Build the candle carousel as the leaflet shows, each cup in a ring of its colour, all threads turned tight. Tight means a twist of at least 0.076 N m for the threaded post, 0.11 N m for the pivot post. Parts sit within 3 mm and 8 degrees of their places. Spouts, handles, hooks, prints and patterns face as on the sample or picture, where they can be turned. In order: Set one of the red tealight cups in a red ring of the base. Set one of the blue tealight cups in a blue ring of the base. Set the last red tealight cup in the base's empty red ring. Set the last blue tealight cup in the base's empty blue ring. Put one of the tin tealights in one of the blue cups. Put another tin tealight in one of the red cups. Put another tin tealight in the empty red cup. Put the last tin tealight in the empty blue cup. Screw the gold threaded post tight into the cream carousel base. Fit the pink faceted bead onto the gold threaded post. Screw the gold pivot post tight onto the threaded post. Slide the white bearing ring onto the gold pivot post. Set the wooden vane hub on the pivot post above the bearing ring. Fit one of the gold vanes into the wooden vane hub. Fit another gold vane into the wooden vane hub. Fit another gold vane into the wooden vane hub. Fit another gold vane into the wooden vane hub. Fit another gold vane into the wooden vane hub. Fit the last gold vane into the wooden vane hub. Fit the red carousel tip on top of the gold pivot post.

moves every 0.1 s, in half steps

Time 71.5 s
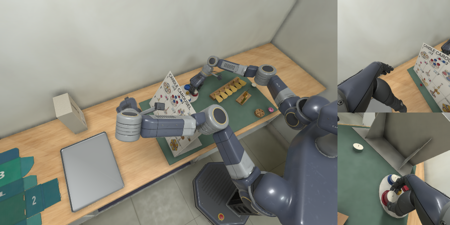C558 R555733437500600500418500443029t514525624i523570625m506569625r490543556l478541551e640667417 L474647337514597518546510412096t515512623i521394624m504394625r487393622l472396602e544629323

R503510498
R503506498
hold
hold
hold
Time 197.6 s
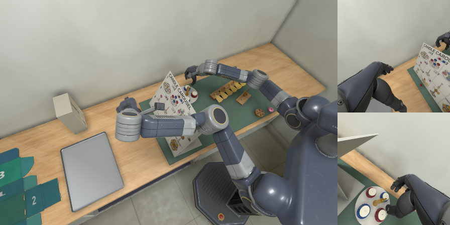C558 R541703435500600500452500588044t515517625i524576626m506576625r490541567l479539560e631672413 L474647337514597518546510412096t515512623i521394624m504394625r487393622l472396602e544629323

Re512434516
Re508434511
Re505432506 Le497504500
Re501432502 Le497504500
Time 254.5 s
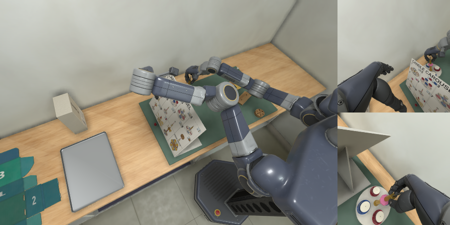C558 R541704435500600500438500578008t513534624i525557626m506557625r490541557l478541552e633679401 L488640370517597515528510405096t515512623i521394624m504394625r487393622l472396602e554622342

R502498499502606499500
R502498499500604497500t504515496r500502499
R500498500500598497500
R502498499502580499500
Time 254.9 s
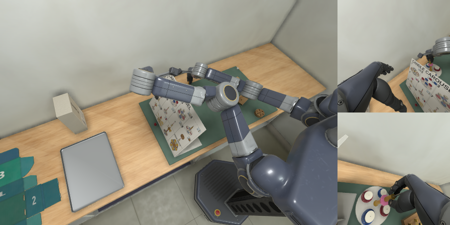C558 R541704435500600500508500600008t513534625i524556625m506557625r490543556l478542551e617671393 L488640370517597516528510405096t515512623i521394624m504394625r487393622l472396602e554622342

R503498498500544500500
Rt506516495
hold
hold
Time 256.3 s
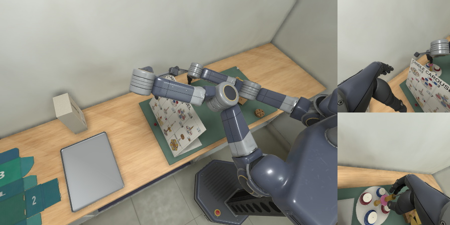C558 R541704435500600500519500598021t515528625i524564626m506565625r490541561l478541555e611667389 L488640370517597516528510405096t515512623i521394624m504394625r487393622l472396602e554622342

R504498499500496500500r500499505l501498503
R504498499500488500500r500499503l501499503
R504500499500468500500r500500502
R503500498500434500500r500500501l500500501
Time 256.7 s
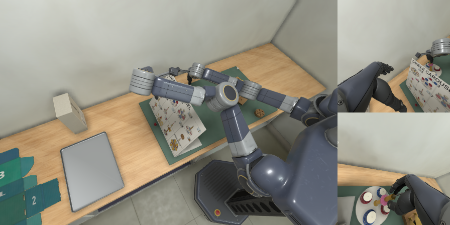C558 R541704434500600500507500600020t515529624i524564626m506565625r490540565l479539559e615670391 L488640370517597516528510405096t515512623i521394624m504394625r487393622l472396602e554622342

R503498500500408500500l500500501
R504498499500398500500
R504498499498396501500e565526534
R502498499498396501500
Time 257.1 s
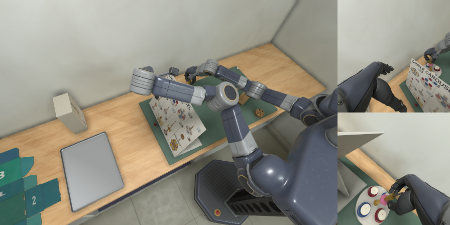C558 R541704434501600500438501578020t515529624i524564626m506565625r490540566l478539560e630679400 L488640370517597516528510405096t515512623i521394624m504394625r487393622l472396602e554622342

R502498499498398501500
R502498499498404501500e516482518
R500498500498408501500
R501498502500416503500
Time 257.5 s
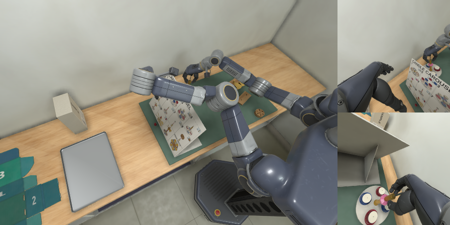C558 R541704435501600500401501516020t515529624i524564626m506565625r490540566l479539560e634677403 L488640370517597516528510405096t515512623i521394624m504394625r487393622l472396602e554622342

R502498499500424503500
R503498498500430500500
R502496496500452500500
hold
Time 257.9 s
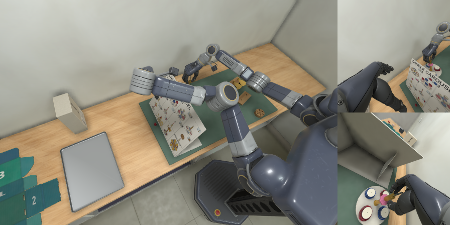C558 R541704435500600500405500467020t515529624i524564626m506565625r490540566l479539560e626666402 L488640370517597515528510405096t515512623i521394624m504394625r487393622l472396602e554622342

hold
hold
hold
R503500498
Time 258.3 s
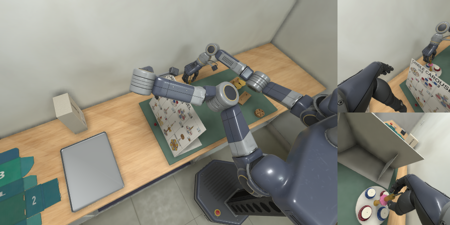C558 R541704435500600500406500466020t515529624i524564626m506565625r490540566l479539560e625666402 L488640370517597516528510405096t515512623i521394624m504394625r487393622l472396602e554622342

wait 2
Rt500501500i500498500m500498500
Rt500504500i500494500m500495500
Rm500495500
R503500498t500504501i500494500m500495500
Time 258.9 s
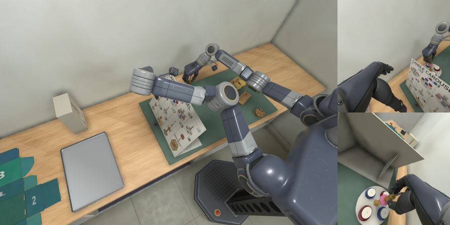C558 R541704435500600500406500467014t515531624i524560626m506561625r490540566l479539560e626666402 L488640370517597516528510405096t515512623i521394624m504394625r487393622l472396602e554622342

Rt500504500i500494500m500495500
Rt500499500i500499499m500495500
Rt501502499i499497499m500499499
Rt501509498i499495498m500498498r500500499l500500499
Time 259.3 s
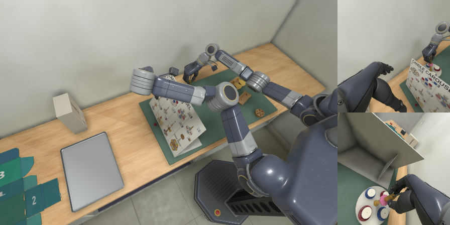C558 R541704435500600500406500467011t514531625i524558626m506557626r490540566l479539560e625666402 L488640370517597516528510405096t515512623i521394624m504394625r487393622l472396602e554622342

Rt502514497i499492498m500496498r500500497l501500497
Rt501513497
R503498498m500495498r500500497l501501497
Rr500500497l501501498
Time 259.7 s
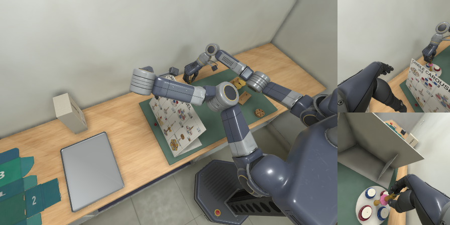C558 R541704435500600500406500467008t515534625i525557626m507557625r490540562l479540556e625666402 L488640370517597516528510405096t515512623i521394624m504394625r487393622l472396602e554622342

Rl500500498
R503498498500506500500r500500497l500500498
R503498498500516500500
R503500498500540500500r500501497l500501498
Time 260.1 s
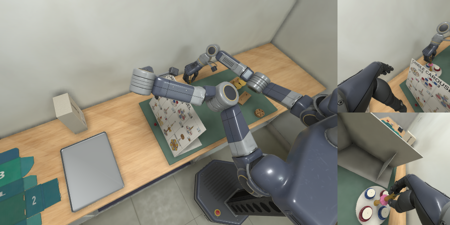C558 R541704435501600500404501472008t514533625i525557626m507557625r490540560l479540554e627668403 L488640370517597515528510405096t515512623i521394624m504394625r487393622l472396602e554622342

R502500496500568500500e531566492
R502498496503586500500e514576472
R502498499502596499500t503513496i497492497m499494497r500501498l500501498
R502500499500602500500t504515495m499493497
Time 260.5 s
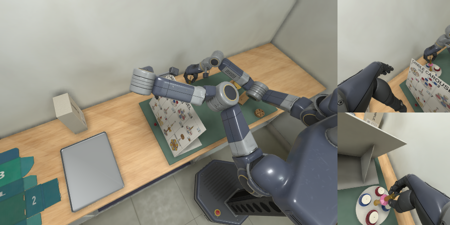C558 R541704435501600500409501541008t514534625i524557626m506557625r490541557l478541552e631682399 L488640370517597515528510405096t515512623i521394624m504394625r487393622l472396602e554621342

R502500499501604502500i497491497
R502498499500606500500r499501499
R502498499500606500500
R502498499502606499500
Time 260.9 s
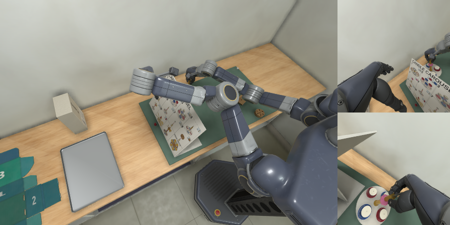C558 R541704435500600500466500594008t514534625i524557626m506557625r490542556l478542551e624682394 L488640370517597515528510405096t515512623i521394624m504394625r487393622l472396602e554622342

R502498499502600499500
R502498499502590499500
R503498498500558500500
R503498498500522500500
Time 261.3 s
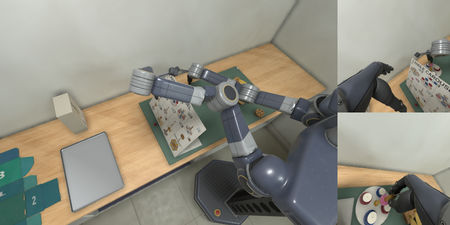C558 R541704435500600500519500598008t514533624i524557626m506557625r490542556l478542551e610671386 L488640370517597516528510405096t515512623i521394624m504394625r487393622l472396602e554622342

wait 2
Rt503513496i499493497m500495497r500501500
Rt501505499i500497499m500498499
Rt500499500i500501500m500501500r500499500
Rt500498500i499502500m500502500r500499500
Rt500497500i499503500m500503500
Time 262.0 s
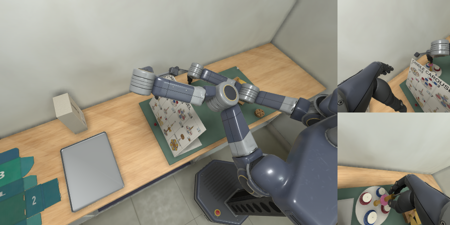C558 R541704435500600500519500598012t514532625i524558626m506558625r490542556l478542551e610670386 L488640370517597516528510405096t515512623i521394624m504394625r487393622l472396602e554621342

Rt500496500i499504500m500504500
Rt501496500i500507500m500506500r500498502l501498502
Rt501499500i500505500m500504500r500499506l501498505
Ri500502499r500500505l501498505
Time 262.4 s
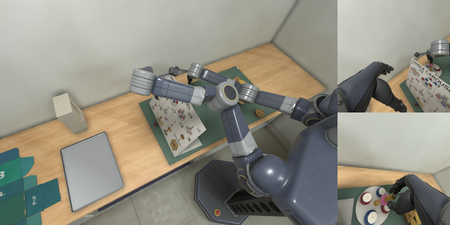C558 R541704434500600500519500598021t514528625i523565626m506564625r490540558l479540553e610670386 L488640370517597516528510405096t515512623i521394624m504394625r487393622l472396602e554621342

Rr500500503l500499503
R503500500500498500500r500500502l500500502
R503500500500492500500r500500502l500500502
R504498499500480500500r500500502
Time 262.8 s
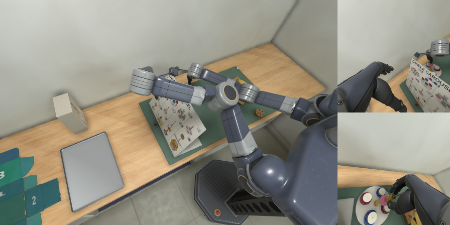C558 R541704435501600500517500599020t515529625i523564625m506564625r490541563l478539557e610671386 L488640370517597516528510405096t515512623i521394624m504394625r487393622l472396602e554621342

R504498499500448500500r500500502l500500502
R504500499498416501500r500500502
R504500499498400501500r500500502l501500502
R503498500500396500500e565534534
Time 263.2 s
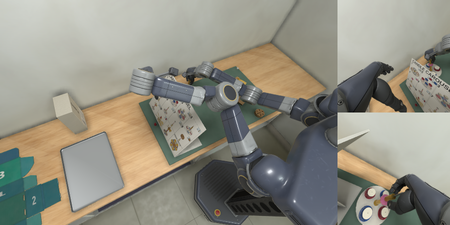C558 R541704434501600500462501592020t515529625i523564625m506564625r490541565l478539559e622682392 L488640370517597516528510405096t515512623i521394624m504394625r487393622l472396602e554621342

R503498500500394500500
R502498499498394501500
R502498499498396501500
R502496499498398501500
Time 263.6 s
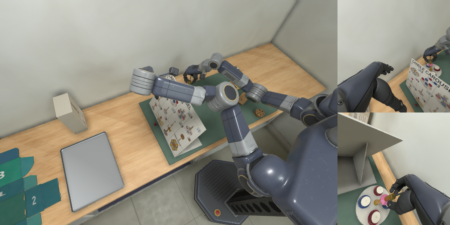C558 R541704435501600500407501537020t515529625i523564625m506564625r490541566l479539560e631683398 L488640370517597516528510405096t515512623i521394624m504394625r487393622l472396602e554622342

R502496499498408501500
R502498499500422503500e478440517
R502500499501430502500
R503498498500450500500
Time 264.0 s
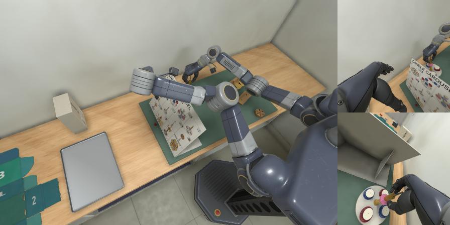C558 R541704435501600500403501476020t515529625i523564625m506564625r490541566l479539560e626671401 L488640370517597515528510405096t515512623i521394624m504394625r487393622l472396602e554622342

R502496496498478501500
hold
hold
hold
hold
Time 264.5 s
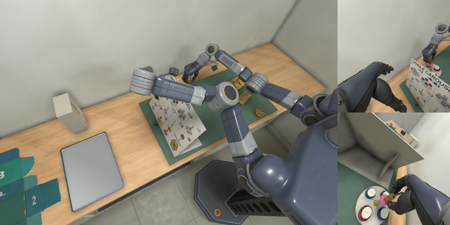C558 R541704435500600500406500466020t515529625i523564625m506564625r490541566l479539560e624667401 L488640370517597516528510405096t515512623i521394624m504394625r487393622l472396602e554622342

hold
R505500496
hold
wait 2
Rt500506500i500496500m500495500
